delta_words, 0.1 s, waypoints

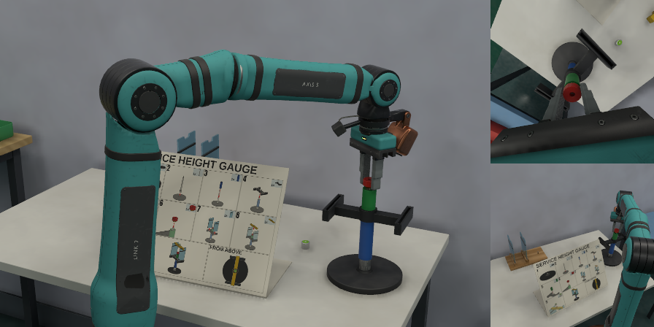R 288 595 1553, 0 100 0, -47 0 89, 31. Camera 840, 0 34 94, 100 0 0

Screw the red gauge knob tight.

R up 1 cw 44 close 31
